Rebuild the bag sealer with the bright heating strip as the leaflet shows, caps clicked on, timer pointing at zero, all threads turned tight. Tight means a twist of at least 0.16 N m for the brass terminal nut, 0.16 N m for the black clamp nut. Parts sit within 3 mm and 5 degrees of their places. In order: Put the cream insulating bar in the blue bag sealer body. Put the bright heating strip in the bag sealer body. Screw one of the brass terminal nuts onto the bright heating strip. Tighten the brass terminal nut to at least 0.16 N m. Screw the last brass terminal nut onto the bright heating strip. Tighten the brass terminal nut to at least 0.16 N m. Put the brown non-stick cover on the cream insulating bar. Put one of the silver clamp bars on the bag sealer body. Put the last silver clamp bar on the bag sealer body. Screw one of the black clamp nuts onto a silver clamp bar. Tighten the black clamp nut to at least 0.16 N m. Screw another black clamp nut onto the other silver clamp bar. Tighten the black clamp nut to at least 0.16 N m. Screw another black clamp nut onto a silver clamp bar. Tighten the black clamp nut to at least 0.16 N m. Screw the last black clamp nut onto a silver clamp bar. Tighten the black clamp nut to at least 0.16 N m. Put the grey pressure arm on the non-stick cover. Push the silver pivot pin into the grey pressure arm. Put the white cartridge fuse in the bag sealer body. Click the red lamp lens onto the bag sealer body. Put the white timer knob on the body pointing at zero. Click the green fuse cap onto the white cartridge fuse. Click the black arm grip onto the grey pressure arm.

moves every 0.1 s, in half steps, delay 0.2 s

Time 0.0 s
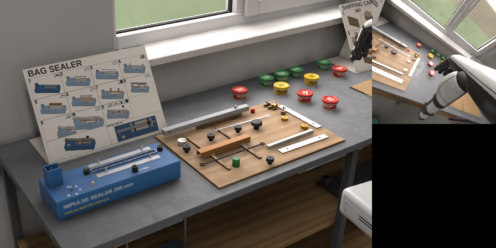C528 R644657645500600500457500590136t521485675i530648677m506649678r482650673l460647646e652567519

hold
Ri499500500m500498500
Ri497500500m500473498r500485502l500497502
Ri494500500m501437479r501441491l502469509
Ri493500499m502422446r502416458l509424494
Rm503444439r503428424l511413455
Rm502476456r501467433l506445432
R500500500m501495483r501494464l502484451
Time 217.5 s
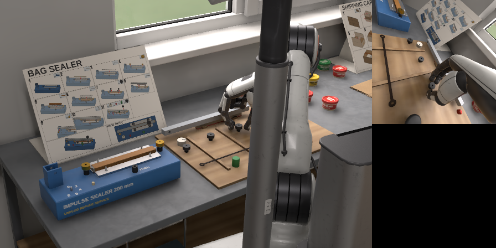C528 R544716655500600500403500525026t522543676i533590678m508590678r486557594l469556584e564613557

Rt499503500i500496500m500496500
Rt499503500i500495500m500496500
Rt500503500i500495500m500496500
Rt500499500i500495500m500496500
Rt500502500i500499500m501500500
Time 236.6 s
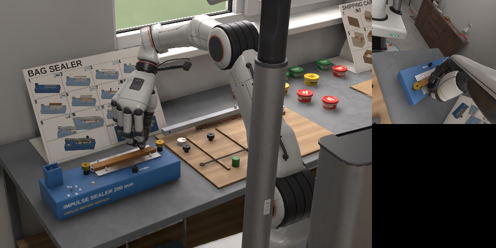C528 R466699597500600499459499409016t521547676i534585679m509585678r486557594l470555585e526608544

R504500498500558500500t501508497i499494498m500496498r500500496l501501496
R504498498500588500500t502510497i498493498m500496498r500500496l501501496
R504498498502602502500t503512497m500495498r500500496
R504498498502602502500t503513497i498493498r500501496l500501497
R504498496502602502500r500501496l500501497
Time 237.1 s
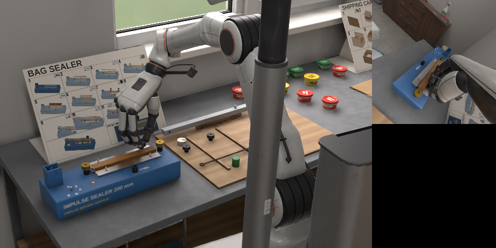C528 R466699597501600499416500445014t520549676i534584678m509583677r486557587l471557578e535599535

R504498496504598502500t504513496r499501496l500501497
R502498496504584502500r499501496l500501497
R502498496504576502500
R502500496504564502500r500502498l500501498
R502500496504554502500
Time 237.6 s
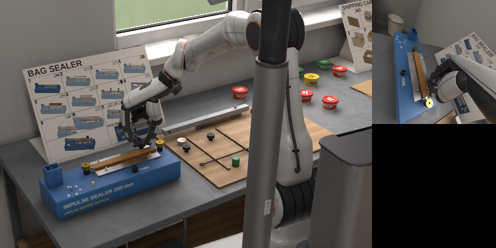C528 R466699597501600498403501526013t520549676i534584678m509584677r486558581l469558574e545590513

R502500498504548500500
R500500498504542500500i498492497r499502499
R500500498502536500500
R502500498502534500500
R500500498502532498500
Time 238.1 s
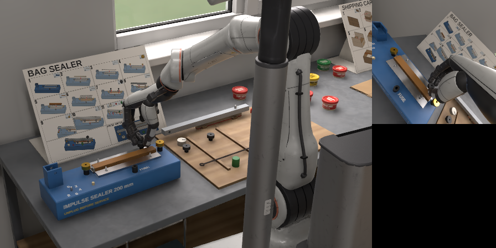C528 R467699597500600499426501567013t520549676i534584678m509584677r485561580l469559572e548588505

R500500498502532498500
R500500498500532500500
R500500498500532500500
R500500498502534498500
R500500498502538498500
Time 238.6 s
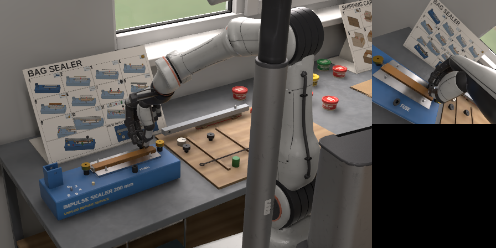C528 R467699597500600499447501585013t520549676i534584678m509584677r485561580l469559572e549588502

R500500498500542500500
R500500498500552500500
R500500498502562498500
R498500500502574498500
R498500500500584498500
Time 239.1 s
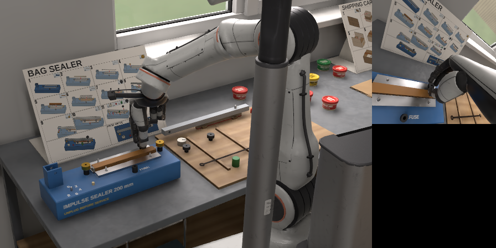C528 R467699597500600500490500600013t520549676i534584678m509584677r485561580l469559572e545588504

R498500500500592498500
R498500502500598496500t505512496
R498500502498600496500
R498500502498604498500
R500500502498606498500
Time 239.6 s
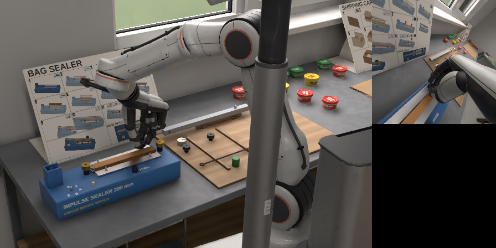C528 R466699597500600500576500565013t521549675i534583678m509583677r485561580l469559572e526595515

R500500502498604498500
R500500504498606500500
R502500504498604500500
R502500502498604500500
R502500502498604500500
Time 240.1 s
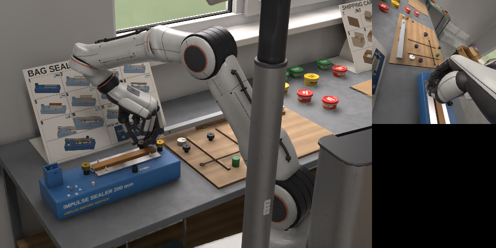C528 R466699597501600501596500472013t521550675i534583678m509584677r485561580l469559572e509610534

R504500502498602502500
R504500502498598502500
R504500502498592504500
R504500502498590504500
R504498500498582504500t502508498i499494498m500496498
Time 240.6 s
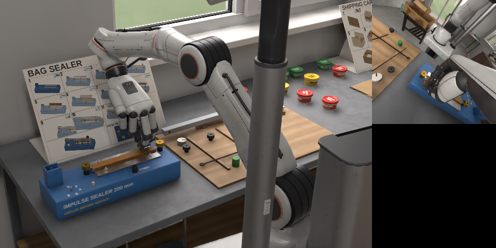C528 R466699597502600500543500410013t522550675i534584678m509584677r485561580l469559572e511618547

R504498500498548504500t500502500i500498500m500499500
Rt500499500i500501500m500501500
Rt500499500i500502500m500501500
R502500500t501498500i500502500m500502500
Rt501498500i500502500m500503500
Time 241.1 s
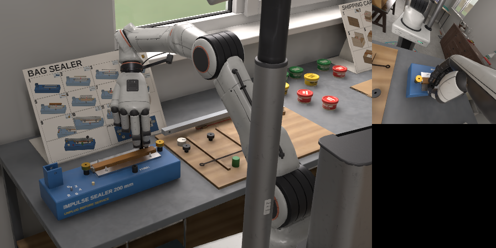C528 R466699597501600499506499400016t521548676i534585678m509585678r485561580l469559572e517615548

Ri499502500
hold
Rt500501500
hold
Rr501500500l499500500
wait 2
R502498498500466500500
R502496498500430500500r499500500l501500500
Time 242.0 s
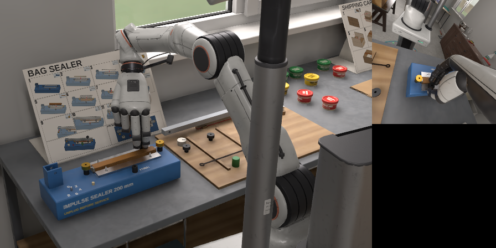C528 R466699598500600499509499400019t522547676i533588678m509588678r486561580l468559572e517615548

R498498498500412500500r499500501l501500501
R498498498502408498500
R500500496502404498500
R500500496500398498500
R500498496502394496500t500499500i500501500m500501500r500499502l501499501
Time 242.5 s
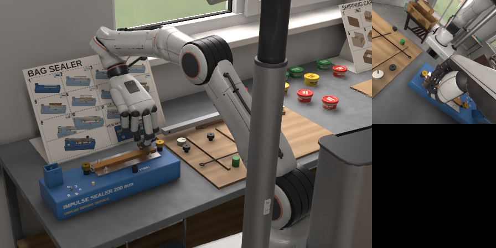C528 R466699597498600500574501433020t522547676i533588678m509588678r486561581l468559573e509616543

R502498496502394496500
R502496496502396498500l501499501
R502496498502394500500
R502496496502394500500l501500501
R502496496502394500500t500499500r500499503l501500502
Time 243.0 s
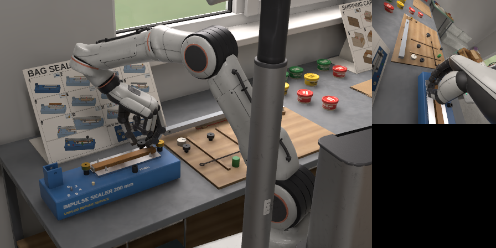C528 R466699597500600499594501535022t522546676i534589678m509589678r486560583l469558575e514603526

R502496496502396500500
R504496496502400502500l500499502
R504496496502402502500t499499501r500498504l501498503
R504496498502404504500r500498505l501498506
R504496498502412504500t500499501r500499506
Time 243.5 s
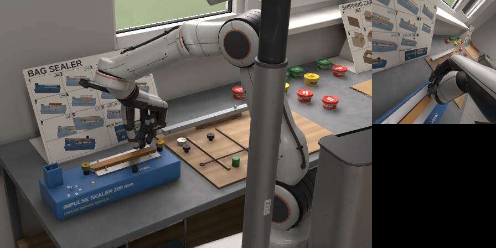C528 R466699597502600499526501597023t522545676i533589678m509589678r486558587l469556578e535591510

R506496498500422504500t500499500i500501500m500501500r500500503l500500504
R504496498500432504500r500500503l500500502
R504496500502444504500l500500502
R504496500502452504500r500500502
R502496500500460504500
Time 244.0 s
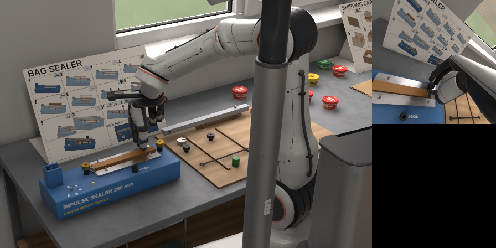C528 R467699596502600500462501592025t521544676i534590678m509590678r486557593l469555584e547588503

R502498502500464502500
R502498502500468502500
R502498502500470502500
R502498500498468502500
R502498500498468502500
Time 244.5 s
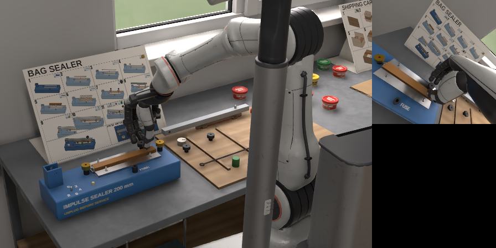C528 R467699596502600500434501575025t521544676i534590678m509590678r486557594l469555584e549588503

R502498500500466502500
R502498502500464502500
R502498502498460502500
R500498502498456502500
R500498502498448502500
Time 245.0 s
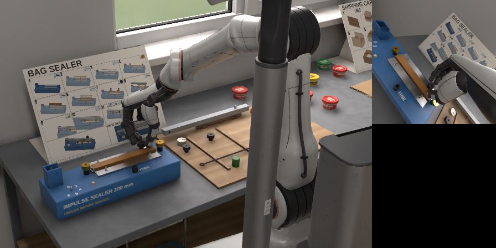C528 R467699596501600500414501551025t521544676i534590678m509590678r486557594l469555585e547589507

R502498500498440502500
R502498502498432502500
R502498502498420502500
R502500502496408500500
R500502502496402500500
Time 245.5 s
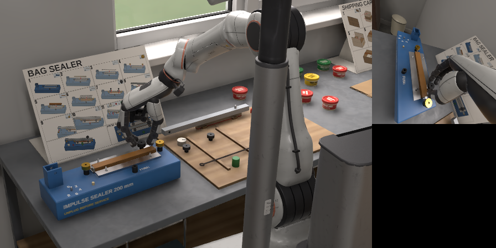C528 R466699597500600501400500492025t521544676i534590678m509590678r486557594l469555585e542592520

R500504502496400498500t500501500i500498500m500499500
R500502502496398498500t500505500i500494500m500495500
R500500502496400498500
R500500500496430496500t500504500i500494500m500495500
R500502500496472496500t500504500i500499499m500501500
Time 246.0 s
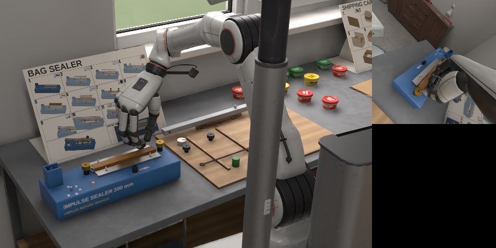C528 R466699597498600501448500415018t521547677i534586679m509586678r486557594l469555585e529605542

R502500500t500504499i499496499m500499500
Rt501509497i499494498m500497498r500500496l501501497
Rt501514495i498490497m500493497l501501496
R502500498500530498500r500500496
R504500498500570498500r500500496l501501496
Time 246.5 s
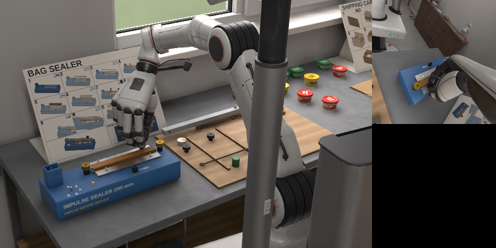C528 R466699597499600499459499409015t521549676i534585678m509585677r486557591l470556582e526608545

R504500498502594500500r500500496
R504500496502602502500t503513496r500501496l501501497
R504498496502604504500r500501496l500501497
R504500496502602502500
R502500496504594502500t505514496r499501496l500501497
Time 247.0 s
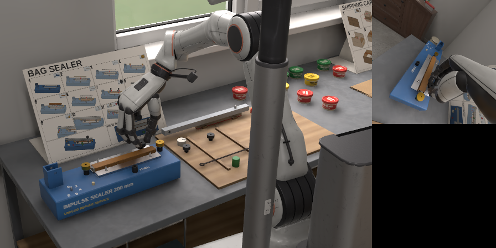C528 R466699597501600498406500467013t519549676i534584678m509584677r486558585l470558577e538596529

R502500496504582502500
R502500496504572502500r499501497l500501497
R502500498504560502500
R502500496504552500500r500502498
R502500498502544498500
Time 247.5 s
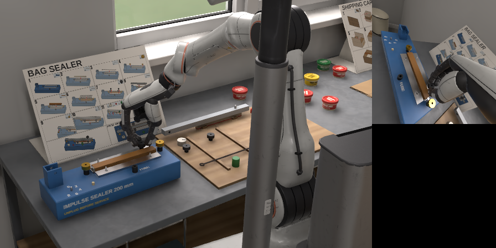C528 R466699597500600498410501544013t520549676i534584678m509584677r486559580l469559573e546589510

R500500498502540500500
R500500498502536500500
R500500498502534500500
R500500498502532498500
R500500498502530498500
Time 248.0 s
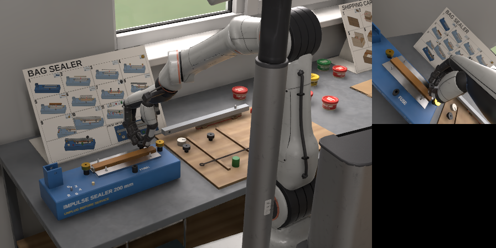C528 R467699596500600499432501573013t520549676i534584678m509584677r486560580l469559572e549588504

R500500498502530500500
R500500498502532500500
R500500498500536498500
R500502498500540498500
R500502498502546498500
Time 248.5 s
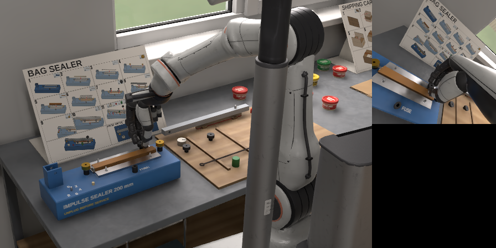C528 R467699597500600499458501591013t520550676i534584678m509584677r486560580l469559572e549588502

R500500498502556498500t505513496r500501499
R500500500500564500500
R498502500500576498500
R498500500500586498500
R498500502500594498500
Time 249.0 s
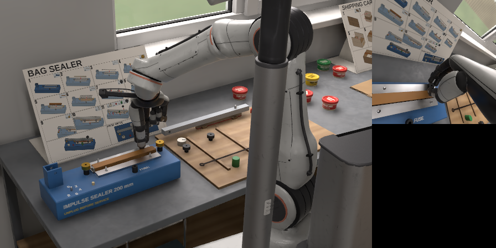C528 R466699597499600499510501600013t521550676i534584678m509584677r486561579l469559572e542589506

R498502502500598498500
R498502502500602496500
R500502502498604496500
R500502502498604498500
R500502504498604498500
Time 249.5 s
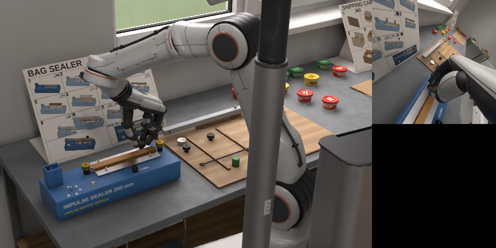C528 R466699597500600500590500543012t522550676i534584678m509584677r486561579l469559572e520598520

R502502504498606498500
R502502504498604500500
R502502502498604500500
R504502502498606500500
R504502502498604502500
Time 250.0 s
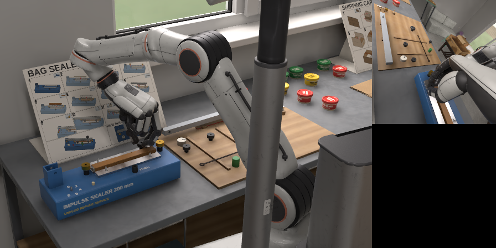C528 R465699597501600500586499448012t522551675i534584678m509584677r486561579l469559572e508614538

R504502502500596502500
R504502502500594502500
R506502500498590502500
R506502500498572504500t501506498i499495498m500497499
R504500500498538504500t500501500i500499500m500500501
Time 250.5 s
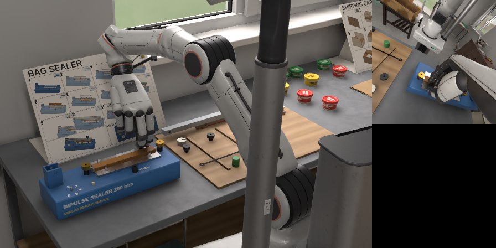C528 R466699597502600500515499401012t522550675i534584678m509584677r486561579l469559572e514617548

Rt500499500i500501500m500501500
R502502500500500502500t501499500i500502500m500502500
Rt501498500i500503500m500503500
Rt501498500i500503500m500503500
Rt500498500m500503500
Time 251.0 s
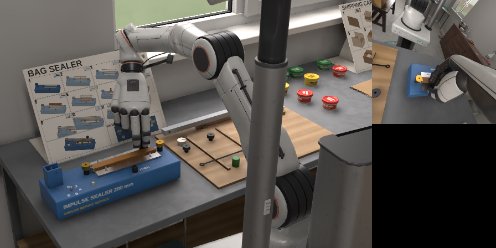C528 R466699597500600499506499400018t522548676i534587678m509586677r486561579l469559572e517615548

hold
Ri500501500r500499501l500499501
Rt500499501r500498506l500498505
Rt499498501m500501501r500498505l500498504
Rt499498501r500498509l501498508
Rr500499506l501499505
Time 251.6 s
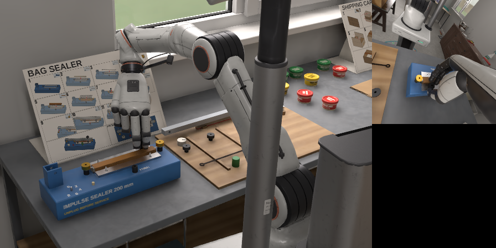C528 R466699597500600499506499400022t522545676i534589678m509589677r486559584l469557576e517615548

R502496498500484500500t500499500r500500505l501500504
R502496498500452500500t500499500r500500503l500500502
R500498498500424500500r500500503l500500502
R498498498500412500500l500500502
R498498498502406498500r500499502l501500502
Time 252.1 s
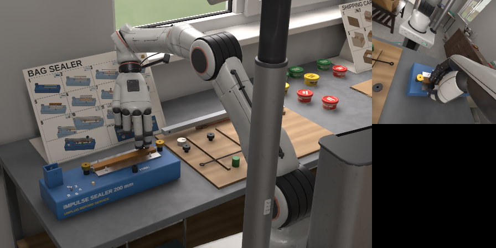C528 R466699597499600499537500407025t521544677i534589678m509590678r486558591l469556582e513617548

R500500496502402498500
R500500496500398498500l501499501
R502498496502394498500
R502496496502392498500
R502496496502396498500
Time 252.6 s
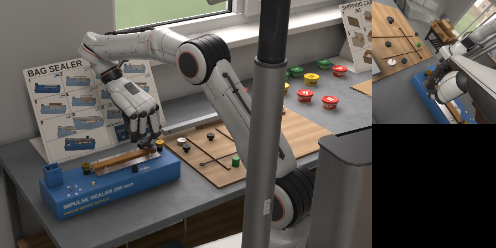C528 R466699597499600499594501465025t521544677i534589678m509590678r486557594l470556584e509611535

R502496498502394498500
R502498498502396500500
R502498496502396502500t500503500i500497500m500497500
R502498496502396502500t500505500i500495500m500495500
R504496496504406502500t500505500i500495500m500495500
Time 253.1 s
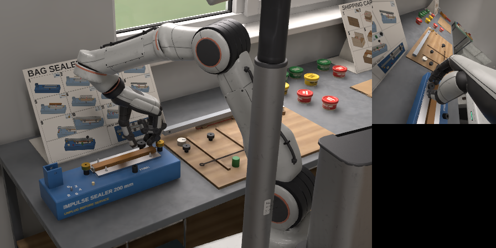C528 R466700597501600498581501559025t521544677i534589678m509590678r486557594l470555584e523596518

R504496496504442502500t500501500i500494500m500495500
R504496496502478502500t499500500i500494500m500501500
Rt500505499i499497499m500498499
Rt500511497i498495498m500496498r500501497l500501497
R500498498500508502500t501517495i498493497m500492497r500500496l501500496
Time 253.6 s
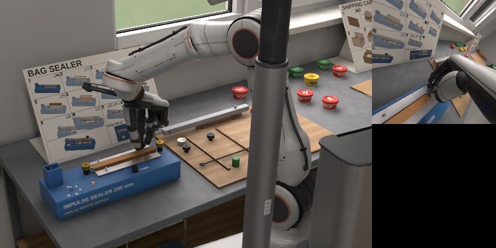C528 R466699597501600500537500593018t522546677i535584679m509586678r486557594l470555584e535591510

R500498500500542500500t501514496m500493497r500500496l501501496
R500498502500580500500r500500496l501501496
R500498502500600500500t502514496m499492497r499500496
R500498500500604498500t503515496r499500496l500501497
R500498502498604498500r500501496l500501497
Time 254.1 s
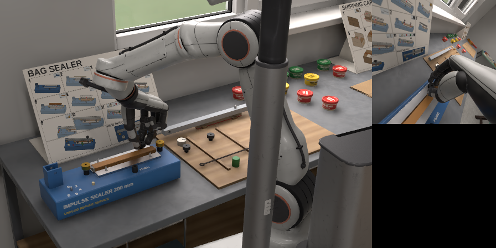C528 R466699597499600500577500563015t520548677i534583678m509585678r486557587l470557579e523596518

R502500502498606498500i498493497r500501496l500501497
R502500502498604500500
R502500502498604500500t504514496r499501497l500501497
R504498502498604500500
R504500502498604502500
